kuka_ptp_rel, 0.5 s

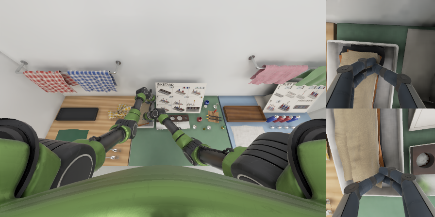R joints -37 8 72 44 -51 105, 451 135 48, 13 15 -98, 0 -99 -15, 0, tips 0 -1 139, 12 4 144, -12 8 145. L joints -7 24 53 34 -65 80, 637 121 44, 22 13 -97, 0 -99 -13, 0, tips 0 -9 138, 12 -18 145, -12 -18 145. Torso joints 773. Base. Head 0 63. Camera 98 1 959, 46 0 -89, 0 -100 0

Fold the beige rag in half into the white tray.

R: PTP_REL {A1 0.12, A2 -0.03, A3 0.01, A4 0.06, A5 -0.07, A6 -0.12}
R: GRIP(31.7)
R: SET_thumb({thumb_x 0.0, thumb_y -17.3, thumb_z 3.8})
R: SET_index({index_x 0.0, index_y 13.9, index_z 2.6})
R: SET_middle({middle_x 0.0, middle_y 14.3, middle_z 3.1})
L: GRIP(33.1)
L: SET_thumb({thumb_x 0.0, thumb_y 21.9, thumb_z 3.5})
L: SET_index({index_x 0.0, index_y -8.2, index_z 2.0})
L: SET_middle({middle_x 0.0, middle_y -7.3, middle_z 2.0})
